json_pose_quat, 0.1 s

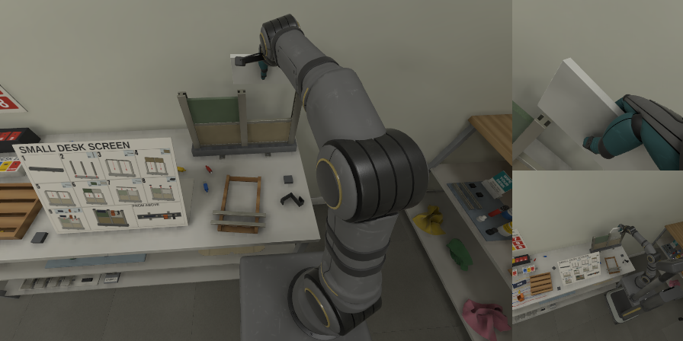R 601 98 360, 26 4 -96, 96 -4 26, 8, tips 13 28 104, 18 49 106, 3 49 105. Base. Camera 13 155 694, 59 -4 -81, -6 -100 0
{"arm": {"position": [0.601, 0.098, 0.360], "rotation": [0.078, 0.713, 0.688, 0.109], "gripper": 0.008, "thumb": [0.013, 0.028, 0.104], "index": [0.018, 0.049, 0.106], "middle": [0.003, 0.049, 0.105]}, "base": [0.000, 0.000, 0.000]}

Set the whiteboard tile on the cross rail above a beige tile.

{"arm": {"position": [0.617, 0.079, 0.349], "rotation": [0.091, 0.708, 0.688, 0.133], "gripper": 0.000, "thumb": [0.013, 0.037, 0.102], "index": [0.017, 0.044, 0.104], "middle": [0.003, 0.047, 0.103]}}
